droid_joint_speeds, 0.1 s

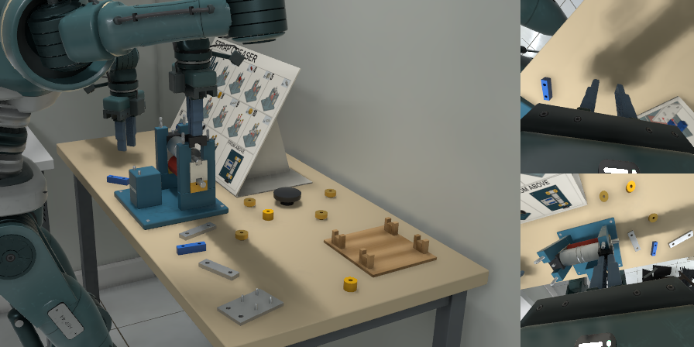R joints 104 45 -105 135 -87 80 89, 305 -141 176, 1 0 -100, -1 -100 0, 4. L joints 82 59 -114 137 -116 73 -148, 275 206 49, -1 0 -100, 77 64 -1, 30. Torso joints 432. Base. Camera -207 -1340 576, 45 82 -35, 88 -48 1

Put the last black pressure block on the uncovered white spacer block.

[-0.16, -0.02, -0.12, -0.01, -0.25, -0.09, 0.04, 1.00, 0.00, 0.00, 0.00, 0.00, 0.00, 0.00, 0.00, 0.73, 0.000, 0.000, 0.000, 0.00]
